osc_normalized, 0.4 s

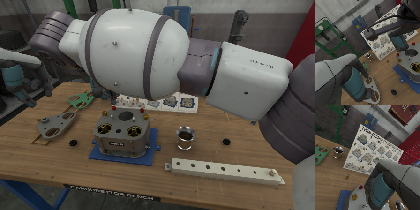R 779 78 994, -1 -1 -100, 95 -32 0, 0, tips 30 55 100, 26 60 154, 8 54 93. L 702 281 1044, 0 1 -100, -100 2 0, 23, tips 21 -28 154, 23 -88 155, 8 -54 93. Camera 385 -147 1284, 80 14 -59, 16 -99 -1

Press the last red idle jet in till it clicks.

[0.017, 0.006, -0.163, 0.000, 0.000, 0.000, 1.00, 0.000, 0.000, 0.000, 0.000, 0.000, 0.000, 0.000, 0.000, 0.000, -0.001, 0.000, 0.000, 0.000, 0.000, 0.000, 0.61, 0.000, 0.000, 0.000, 0.000, 0.000, 0.000, 0.000, 0.000, 0.000]
